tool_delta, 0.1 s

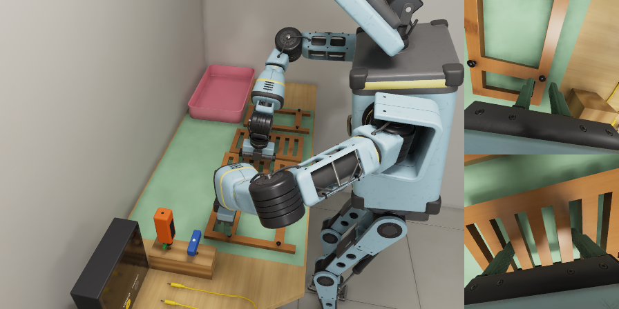R 89 933 1036, -6 100 -4, 99 6 -15, 102. L -7 929 759, 1 100 0, -21 0 -98, 30. Base. Camera 992, 0 64 77, 100 0 0

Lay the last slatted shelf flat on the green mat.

R502503519494505505464 L500500500 B500500500
